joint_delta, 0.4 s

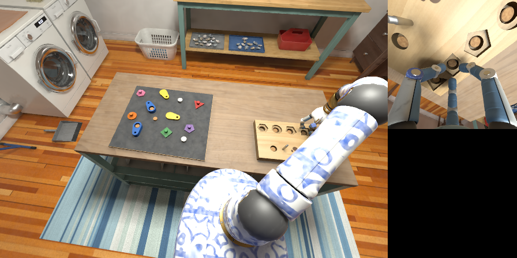R joints 40 55 2 72 -2 52 -53, 507 -363 69, 0 0 -100, 97 26 1, 30, tips 0 -23 146, 20 12 147, -20 12 147. Torso joints 543. Base. Camera 8 159 777, 52 6 -85, 12 -99 0

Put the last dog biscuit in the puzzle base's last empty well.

R490479500528500493511504t500498500i502501500m498501500
